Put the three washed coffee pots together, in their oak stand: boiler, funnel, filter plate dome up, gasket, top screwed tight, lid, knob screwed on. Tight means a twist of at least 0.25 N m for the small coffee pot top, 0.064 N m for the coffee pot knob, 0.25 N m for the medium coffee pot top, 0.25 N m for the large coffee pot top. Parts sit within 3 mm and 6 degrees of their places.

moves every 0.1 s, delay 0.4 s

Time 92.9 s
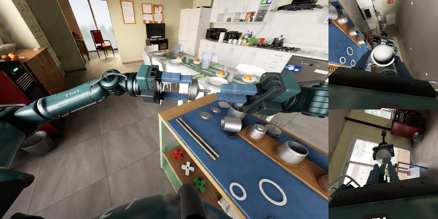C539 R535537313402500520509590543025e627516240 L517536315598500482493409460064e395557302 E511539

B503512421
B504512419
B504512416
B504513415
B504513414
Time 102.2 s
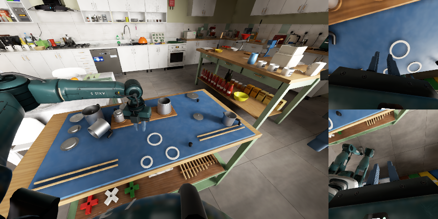C539 R593559287500600500597500525025e611487216 L472605336500600501599500486023e404537310 E511539

L505508476
L503505487
L501502494
hold
hold
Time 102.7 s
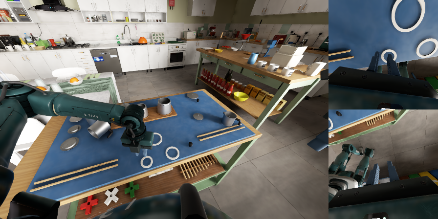C539 R593559287500600500597500525025e611487216 L476614310500600500599500488023e403542310 E511539

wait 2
L499504500
L498509500
L498513500e499504500
L499515500e502504501
L500512500
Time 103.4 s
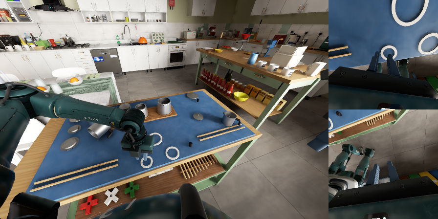C539 R593559287500600500597500525025e611487216 L476614309500600500599500488023e403543310 E511539

L500507500
L500503500
L500501500
hold
hold
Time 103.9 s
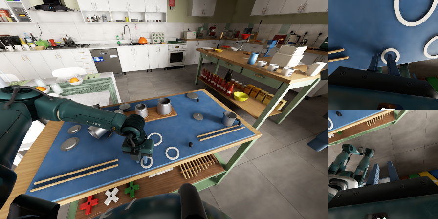C539 R593559287500600500597500525025e611487216 L476621309500600500599500488023e404545310 E511539

L500500500500500500477
hold
hold
hold
hold
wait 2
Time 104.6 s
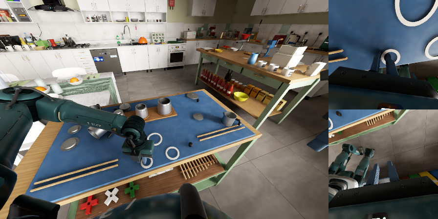C539 R593559287500600500597500525025e611487216 L476621309500600500599500488012e404546310 E511539

hold
L499493501
L497486504
L491480511500499500500
L483478520
L472478532
L464477541500499500500
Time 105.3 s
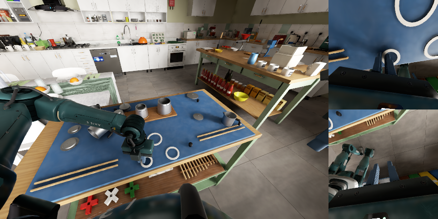C539 R593559287500600500597500525025e611487216 L476619309500600500599500488010e404545310 E511539

L461477546
L460477547500499500500
L459477548500498500500
L459477548e492491491
L458480548
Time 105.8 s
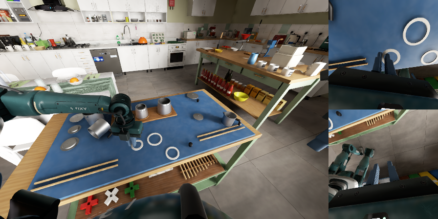C539 R593559287500600500597500525025e611487216 L463608324500600500599500490010e393540303 E511539

L459484548501499501500
L462489544
L466492539500499501500
L475501529
L485509518
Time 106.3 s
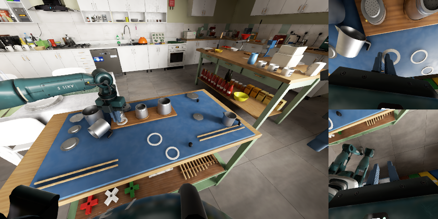C539 R593559287500600500597500525025e611487216 L438595353501600500600499492010e388536297 E511539

L493513509
L498511504501499500500
hold
hold
hold
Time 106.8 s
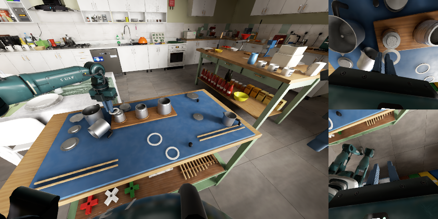C539 R593559287500600500597500525025e611487216 L427596366500600499600500493010e391537300 E511539

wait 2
L501501504500500501500
L501501509500500503500
L502502515500500505500
L502501518500500507500
L501501514500500506500
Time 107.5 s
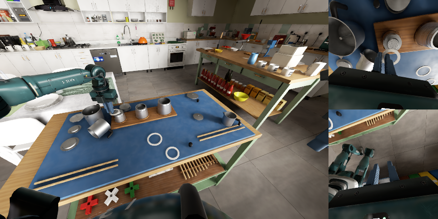C539 R593559287500600500597500525025e611487216 L427598366500600500600500494010e391538300 E511539

L500501509500500505500
L499505504
L500508501
L500508500
L500507500
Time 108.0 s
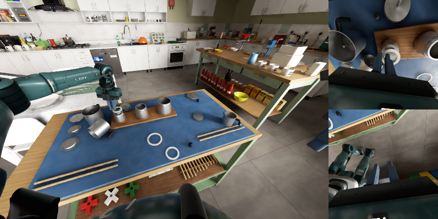C539 R593559287500600500597500525025e611487216 L427599373491600500599509494010e398537306 E511539

L500505500
hold
hold
hold
L500499500500500500510
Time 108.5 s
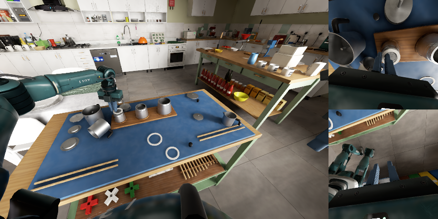C539 R593559287500600500597500525025e611487216 L427602374490599500599510494010e400539308 E511539

L500499500500500500509
hold
hold
L500496500
L500489500
L498480499
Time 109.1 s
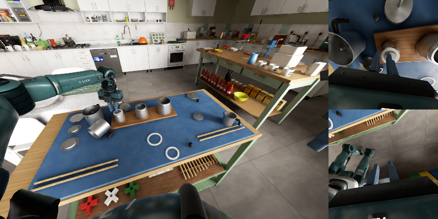C539 R593559287500600500597500525025e611487216 L427602374490599500599510494019e400539308 E511539

L495473498500501500500e497487497
L487475496500502499540e491489492
L475485492500504498540e483494486
L460494487499507498540
L447499483499509497540
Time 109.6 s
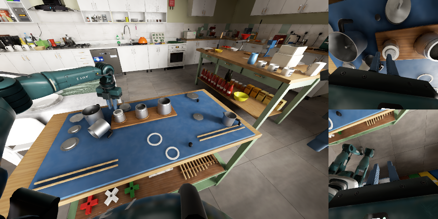C539 R593559287500600500597500525025e611487216 L426594374490599500599510493019e399535307 E511539

L440500481499510496540
L437500479499510496533
L438500480499510497500
L439500480500510497500
L448502483500509497500
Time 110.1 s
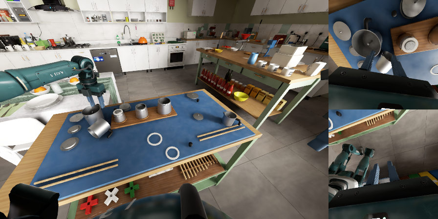C539 R593559287500600500597500525025e611487216 L404590367495600500598505480055e386535295 E511539

L460506486500507498500
L475516492500505499500
L487530496
L495540498
L499542499
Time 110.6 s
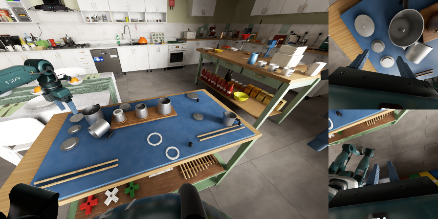C539 R593559287500600500597500525025e611487216 L377591358500600500594500465079e378538284 E511539

L500535500
L500523501
L500511500500500500500
hold
L500500500
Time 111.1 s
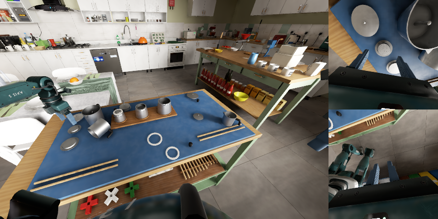C539 R593559287500600500597500525025e611487216 L372608356500600500593500463079e376542282 E511539

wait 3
L501506499e500498501
L501512499
L501517499
L501518499
L501514499
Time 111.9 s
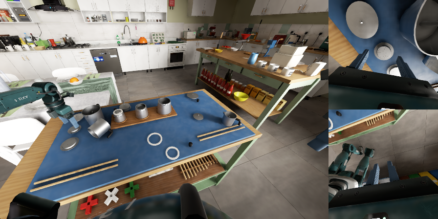C539 R593559287500600500597500525025e611487216 L372612356500600500593500463079e377543283 E511539

L500509500
L500504500
hold
L500501500500500500460
L499501500500500500460
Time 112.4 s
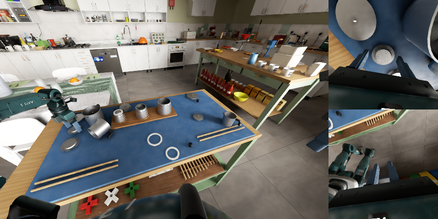C539 R593559287500600500597500525025e611487216 L372621356500600500593500463079e378545284 E511539

L500501500500500500460
L499501500500500500460
L500501500500500500490
L499500500500500500490
L500500499500500500490
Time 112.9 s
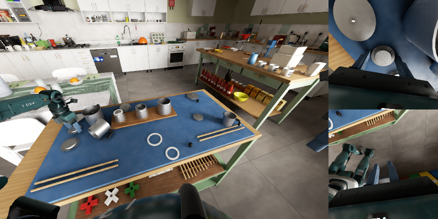C539 R593559287500600500597500525025e611487216 L372622356500600500593500463067e378545284 E511539

hold
L500500500
hold
hold
hold
hold
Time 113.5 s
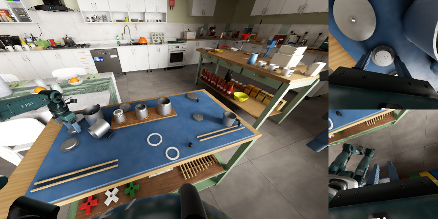C539 R593559287500600500597500525025e611487216 L372622356500600501593500463064e378545284 E511539

L500493500
L500484500
L500469500
L500456501
L500449501
L502451501
L507462501
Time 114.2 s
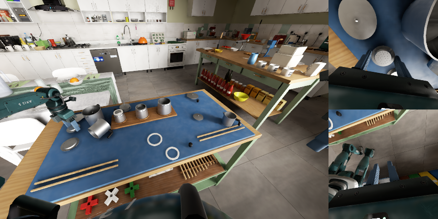C539 R593559287500600500597500525025e611487216 L372617356500600501593500462064e377545283 E511539

L515476503499501500500
L530489508
L544496512500501500500e509493515
L554499514500502500500
L560499516500502500500
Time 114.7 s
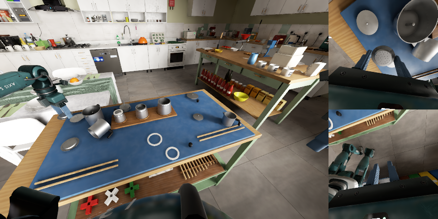C539 R593559287500600500597500525025e611487216 L374594356500600501593500462064e376540281 E511539

L563500516500502500500
L563501516500502500500
L562501516500502500500
L563500516500502499500
L563502516500502499500
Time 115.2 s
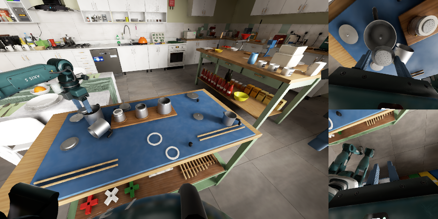C539 R593558287500600500597500525025e611487216 L403591364500600500591500459064e383536292 E511539

L562504516500502500500e537495529
L561506516501502500500
L560508516501502500500
L549511513500502500500
L537511509
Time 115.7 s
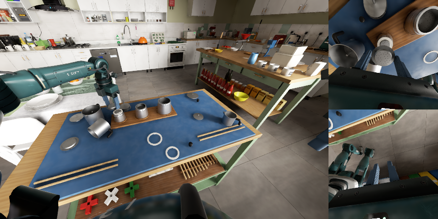C539 R593558287500600500597500525025e611487216 L433592371500600500590500456064e396535304 E511539

L521510505
L511508503
hold
hold
hold
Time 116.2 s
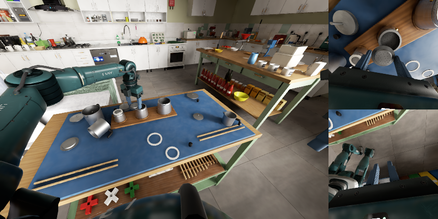C539 R593559287500600500597500525025e611487216 L460597378500600499589500454064e417536316 E511539

hold
L500500500
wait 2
L505501508
L509502515
L510502516
L508501512
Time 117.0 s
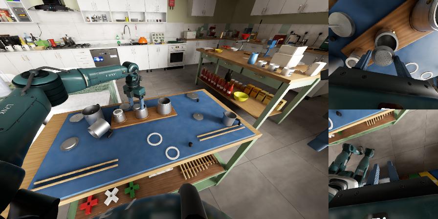C539 R593559287500600500597500525025e611487216 L461598378500600500589500454064e418537317 E511539

L504503506
L501505502
L500506501
L500505500
hold
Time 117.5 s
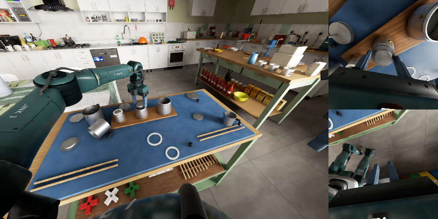C539 R593559287500600500597500525025e611487216 L465599384500600499589500454064e427538319 E511539

L500501500
hold
hold
L500500500500500500513
hold
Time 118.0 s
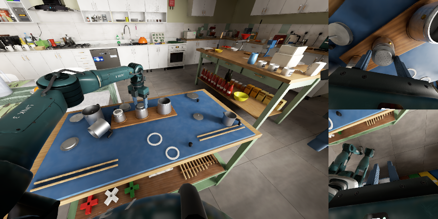C539 R593559287500600500597500525025e611487216 L465602384500600500589500454064e428540320 E511539

hold
hold
L500498500
L500493500
L501486499
L503481495
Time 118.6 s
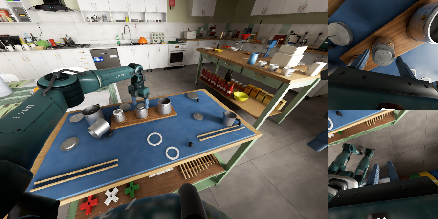C539 R593559287500600500597500525025e611487216 L465602384500600500589500454077e428540320 E511539

L507481488500500500460
L515487477500500500460
L522495465500500500460
L529502455500500500460
L532508450500499500465
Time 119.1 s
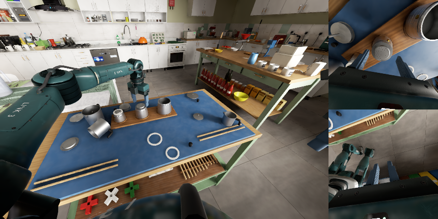C539 R593559287500600500597500525025e611487216 L466595383500600500589500454077e427537319 E511539

L532516449e495498498
L533522448
L533524448
L533525449
L532525450
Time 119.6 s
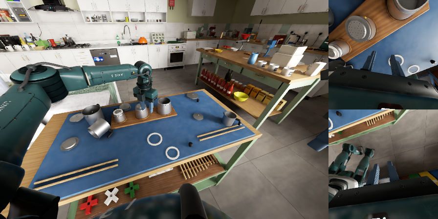C539 R593559287500600500597500525025e611487216 L481596359500600501589501454032e419534317 E511539

L531524451500499499500
L527520458
L521516467
L513510479
L507506489
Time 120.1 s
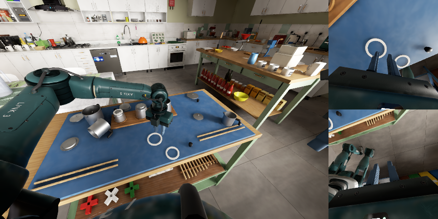C539 R593559287500600500597500525025e611487216 L496608335500600500589500455024e424537319 E511539

L503502496
hold
hold
hold
hold
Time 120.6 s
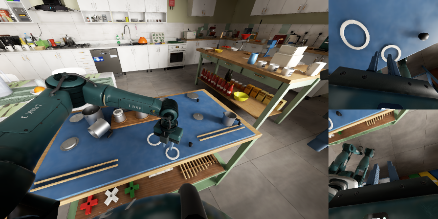C539 R593559287500600500597500525025e611487216 L505614322500600500589500455024e432540320 E511539

L499508500
L498516500
L498518500
L499513500
L500507500
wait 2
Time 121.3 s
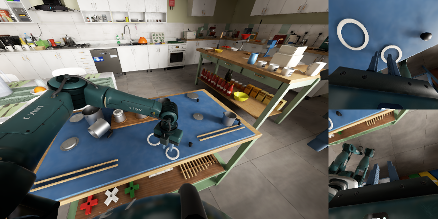C539 R593559287500600500597500525025e611487216 L504618322500600500589500455024e432542321 E511539

L500500500500500500477
hold
L500500500
hold
hold
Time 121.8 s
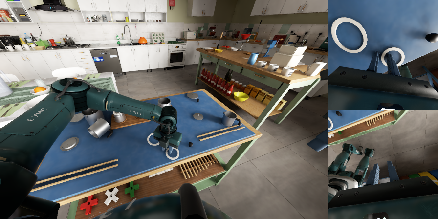C539 R593559287500600500597500525025e611487216 L504621322501600500589500455022e432544321 E511539

hold
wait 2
L500494500
L500486500
L500477500
L500473500e498482499
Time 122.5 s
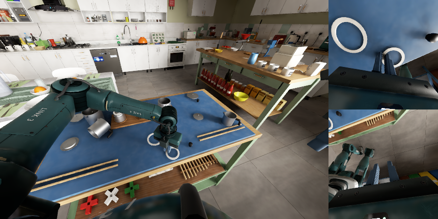C539 R593559287500600500597500525025e611487216 L504621322500600500589500455009e432544321 E511539

L500478500
L500486500499500501500
hold
hold
L500500500
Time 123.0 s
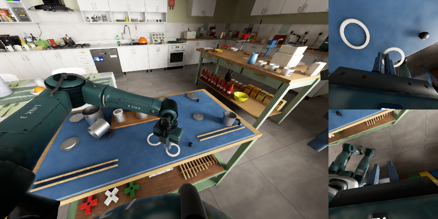C539 R593558287500600500597500525025e611487216 L504612322501600501589500455009e431539320 E511539

hold
hold
B502497500
B505492500
B508487499
B511482499
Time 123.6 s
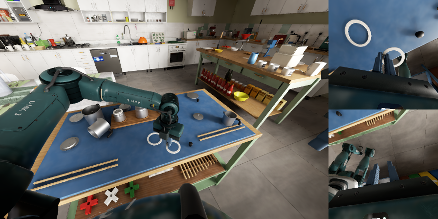C539 R593558287500600500597500525025e611487215 L504608322500600500589500455009e431536320 E511539

B514476498
B517472498
B519469498
B521466498
B521464498
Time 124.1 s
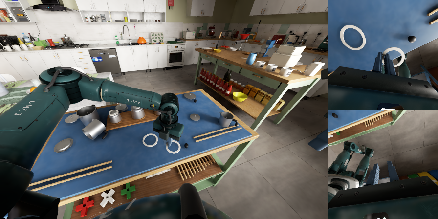C539 R593558287500600500597500525025e610487215 L504608322500600500589500455009e430536320 E511539

B522463498
B522463498
B522464498
B521465498
B520468498
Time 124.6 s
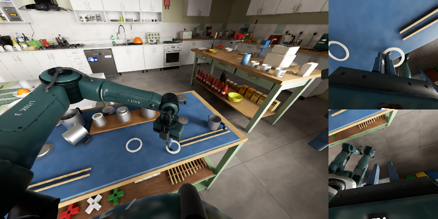C539 R593558287500600500597500525025e609487215 L504608322500600500589500455009e429536319 E511539

B518471498
B516475499
B513478499
B510484499
B506489499
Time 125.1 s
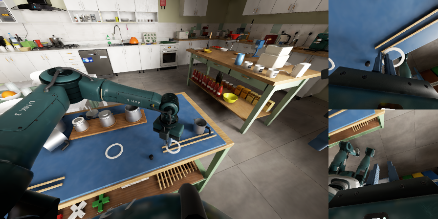C539 R593558287499600500597500525025e611487215 L504608322500600500589500455009e431536320 E511539

B503495500
hold
hold
hold
hold
